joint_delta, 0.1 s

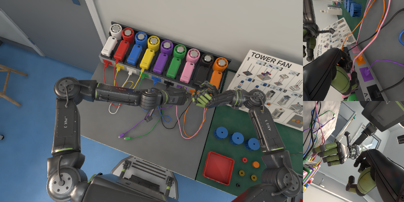R joints 76 43 -78 76 -12 73 1, 521 -68 217, 39 92 -3, -92 39 0, 15, tips 17 26 107, 18 68 108, 6 43 74, -10 40 66, -22 39 60. L joints 84 33 -95 109 39 -39 -6, 532 -12 89, 73 -1 -69, 0 100 -1, 2, tips 18 -34 106, 19 -58 108, 6 -45 62, -10 -42 56, -22 -42 51. Torso joints 341. Base. Camera 176 1 951, 30 10 -95, 35 -94 1

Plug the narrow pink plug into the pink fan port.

R500502499503499496501501t500500500i500500500m499500500r500500499l501500500 L502494489460504559453498t501489494i502511494m500500500r500500500l501501501 B500500500
